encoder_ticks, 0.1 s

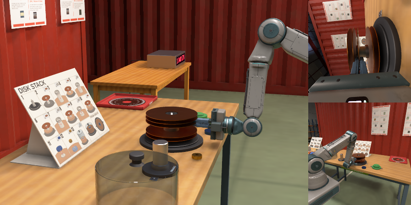R joints 7 60 21 122 -7 -89 72, 653 118 87, 98 18 1, 1 0 -100, 2. Torso joints 569. Base. Camera 65 1544 547, 45 -86 -24, -88 -47 0
2133,2729,2283,3440,1967,1039,2870,2,569,0,0,2048

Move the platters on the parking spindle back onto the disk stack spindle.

2129,2756,2278,3425,1958,1018,2868,0,570,0,0,2048
